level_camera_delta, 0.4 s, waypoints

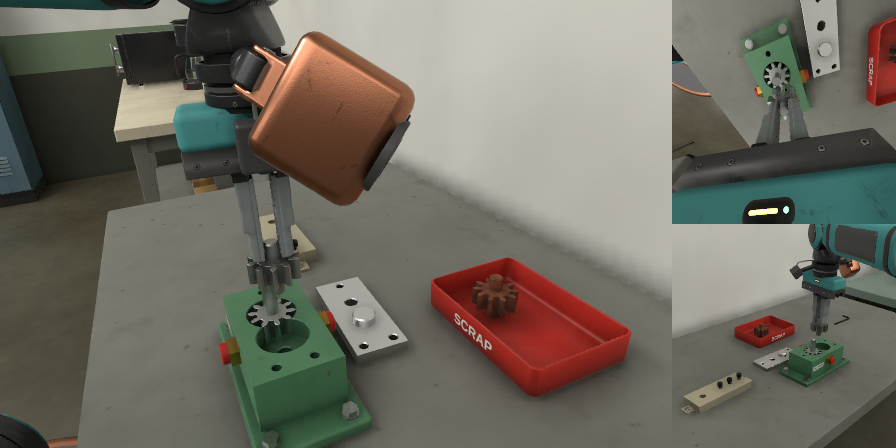R -68 174 351, 0 100 1, 96 -1 27, 13. Camera 323, -3 42 91, 100 7 0

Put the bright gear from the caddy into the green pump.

R503546485499502501487
